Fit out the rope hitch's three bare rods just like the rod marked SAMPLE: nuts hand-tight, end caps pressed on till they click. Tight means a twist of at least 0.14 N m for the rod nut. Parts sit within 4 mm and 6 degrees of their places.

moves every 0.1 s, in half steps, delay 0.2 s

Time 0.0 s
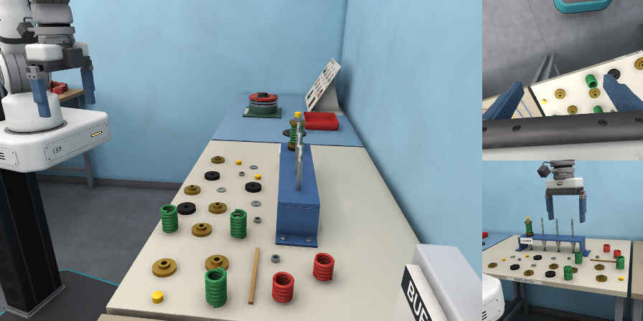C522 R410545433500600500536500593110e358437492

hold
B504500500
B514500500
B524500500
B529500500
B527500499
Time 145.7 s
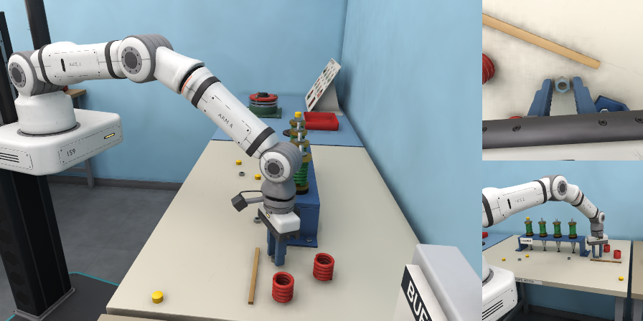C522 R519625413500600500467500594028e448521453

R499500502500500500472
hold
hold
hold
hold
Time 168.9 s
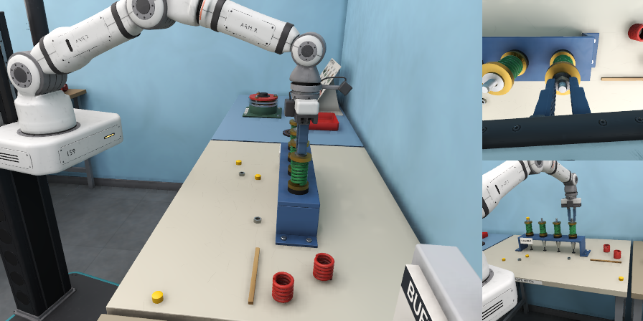C522 R536574451500600500495500400023e448495475

R499500502500482500500
R499500502500452500500
R500498500500422500500
R498498499500402500500
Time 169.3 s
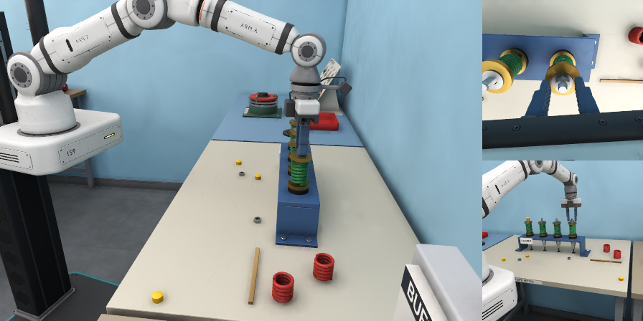C522 R536574451500600500504500400032e448495475

R498500499500394500500
R500500500500390500500
R500500500500390500500
R500500500500390500500
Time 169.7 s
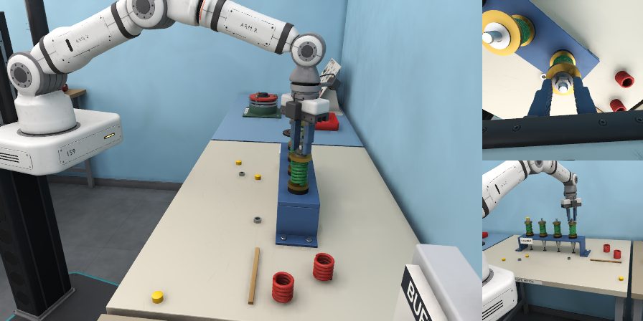C522 R536574451500600500566500425028e448494475

R500498500500390500500
R500498500500390500500
R498500499502390501500
R498500499502390501500
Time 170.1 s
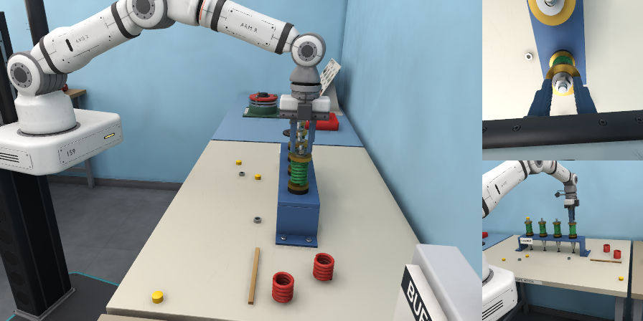C522 R536574451500600500600500493028e448494476

R500500500500390500500
R499498502500390500500
R499498502500390500500
R500500500500390500500
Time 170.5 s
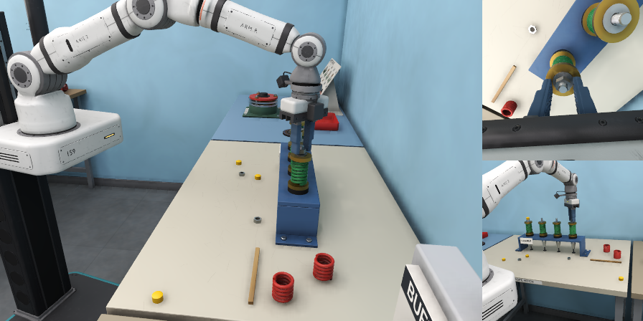C522 R536574451500600500576500565028e448495475

R500500500500390500500
R500500500500390500500
R500498500500392500500
R498500499500392500500
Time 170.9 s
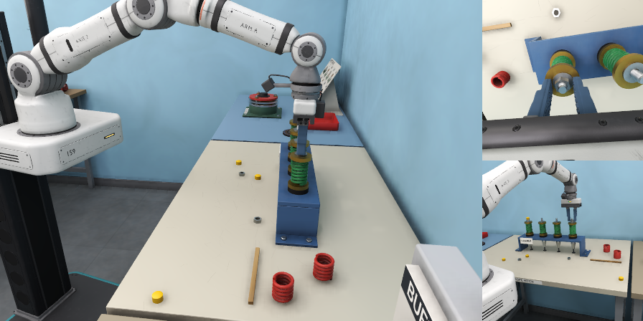C522 R536574451500600500509500600028e448495475

R498500499500390500500
R500500500500390500500
R500498500500390500500
R499500502500390500500
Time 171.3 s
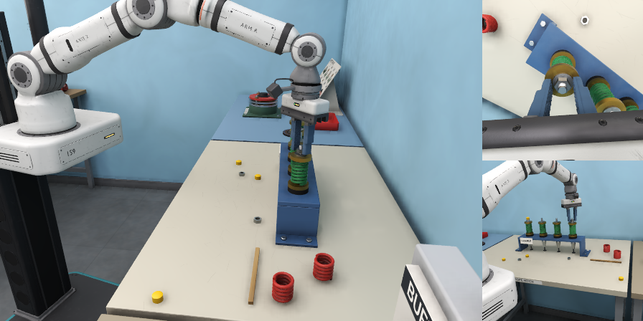C522 R536574451500600500437500577028e448495475

R499498502500390500500
R500498500500390500500
R500500500500396500500
R500500500500406500500
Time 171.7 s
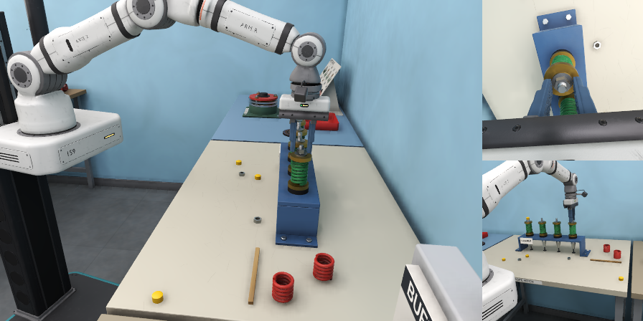C522 R536574451500600500401500511028e448495475

R500500500500432500500
R500498500500466500500
R498500499
hold
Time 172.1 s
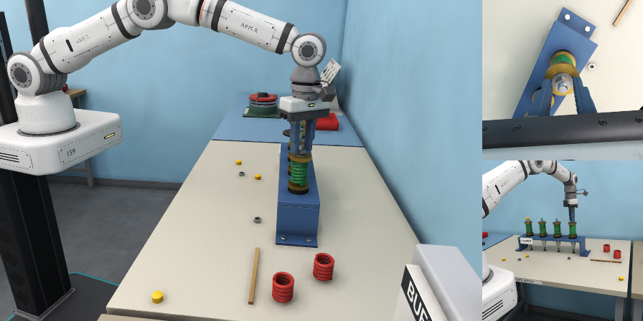C522 R536574451500600500411500455028e448495475

R498500499500500500472
hold
hold
hold
hold
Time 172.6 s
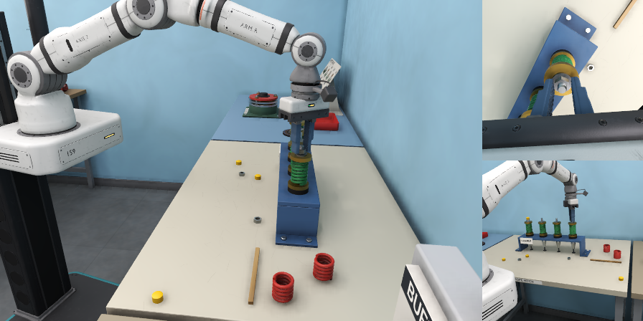C522 R536574451500600500411500453020e448495475

hold
R500498500500518500500
R500500500500548500500
R500500500500578500500
R500500500500598500500
